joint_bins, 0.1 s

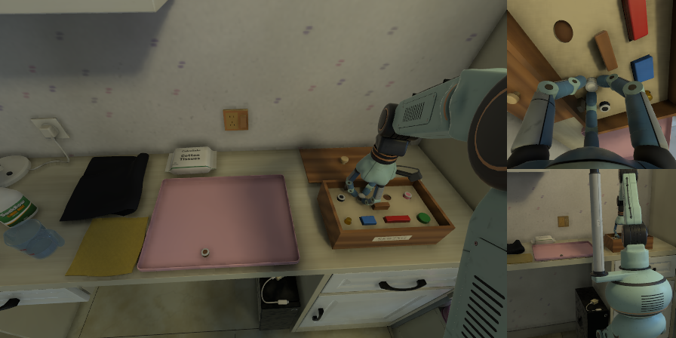R joints 16 21 97 4 52 -142, 463 -134 76, -1 0 -100, -57 82 1, 20, tips 0 -18 146, 16 9 146, -16 9 147. Torso joints 208. Base. Head -3 46. Camera 57 206 617, 70 -3 -72, -5 -100 0

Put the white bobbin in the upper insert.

128 128 128 128 128 128 55 128 127 128 129 128 128 127 128 128 128 128 128 128 128 128
